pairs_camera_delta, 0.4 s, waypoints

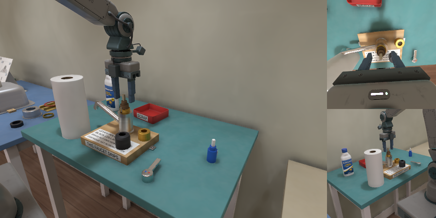R -133 -41 674, -1 92 39, 84 22 -50, 56. Camera 385, 1 -92 -38

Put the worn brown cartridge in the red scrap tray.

position x=+0 y=+0 z=+0 rotation rx=+0.0 ry=+0.1 rz=+0.0 grip=-56
